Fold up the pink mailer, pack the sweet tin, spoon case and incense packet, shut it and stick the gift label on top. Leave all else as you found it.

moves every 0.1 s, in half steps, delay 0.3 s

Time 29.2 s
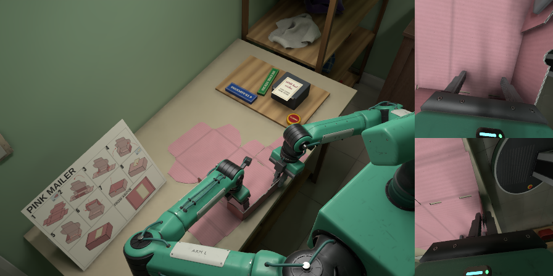C552 R543801429477595479567499426012e641767472 L507809420512599511567500425082e446731342

hold
hold
hold
hold
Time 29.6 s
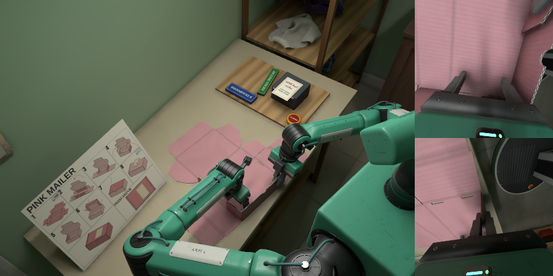C552 R542801430477595479567499425008e640767472 L507809420512599511566500425082e446731342

L502506497
L502510497
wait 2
R504488498500500500540 L502512497
R506472494500500500540 L502516497
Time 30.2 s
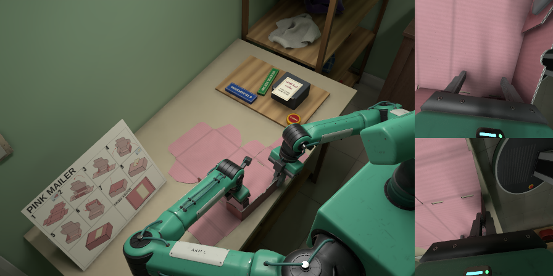C552 R542801430477595479566500425008e640767472 L507809420512599511566500425082e446731342

R509442494498498499540 L500518496
R511426497498496499520
R511432505499484502500
R513448513499470502500 L502520497
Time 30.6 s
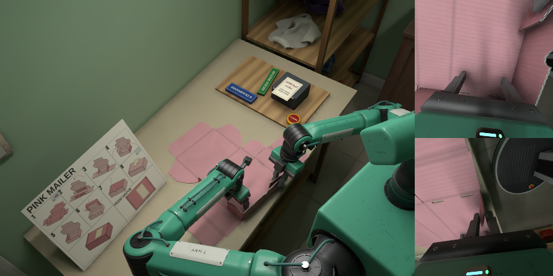C552 R543799429477595480566501425030e640766472 L507809420512599511566500425082e446731342

R518468528499462502500
R521484539499460502500
R524494545498460503500
R524494545498462503500
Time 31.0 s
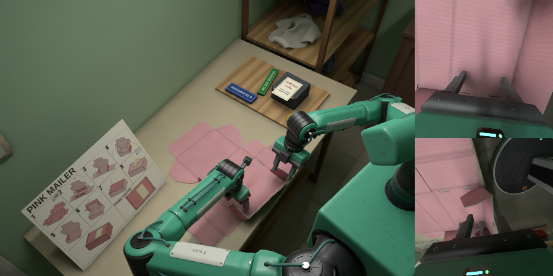C552 R546786430478595477574501433050e639760477 L507809420512599511566500425082e446731342

R526494546499462502500
R526494546501460503500
R526496546501460503500
R526496546499462502500
